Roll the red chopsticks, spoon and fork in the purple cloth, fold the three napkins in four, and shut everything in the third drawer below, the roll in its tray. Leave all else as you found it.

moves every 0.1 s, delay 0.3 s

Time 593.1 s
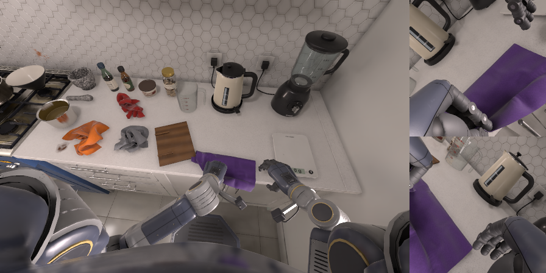C557 R557644295493597525473474593050t515514624i521579625m504579625r487580621l472581610e544610188 L512652298503600506463507407000t514459625i526452625m504453625r490457556l478458551e434627235 E506557

hold
hold
hold
hold
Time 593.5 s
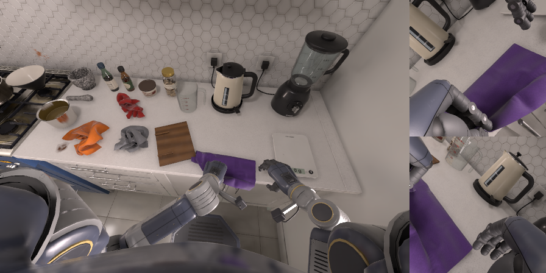C557 R557644295493597525473474593050t515514624i521579625m504579625r487580621l472581610e544610188 L512652298503600506463507407000t514459625i526452625m504453625r490457556l478458551e434627235 E506557

L499501499t503481493i496507497m501509496
L499501498t502488495i497503498m502505497r500501502l500501501
L498501497t501502499i499492501m502493499r500502507l500501504
L498501495t501502500i499495501m503494500r500502509l501502508
L498501495500499500500t500512500i499488500m502486500
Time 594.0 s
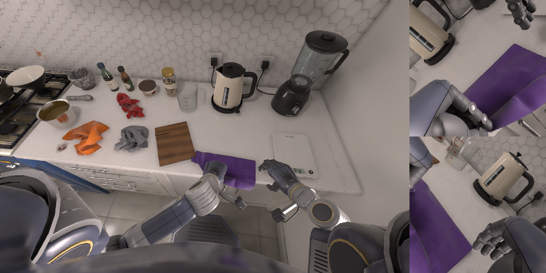C557 R557644295493597525473474593050t515514624i521579625m504579625r487580621l472581610e544610188 L512652298503600506463507407000t514459625i525452625m503453625r490457556l478458551e434627235 E506557

L499501495t500507500i499495499m502492500r500500504l501501504
L499501495t500511500i499489499m501489500
L498501496t500503500i500497500m500497500
L499502498500500501500t500508500i500491500m499492500
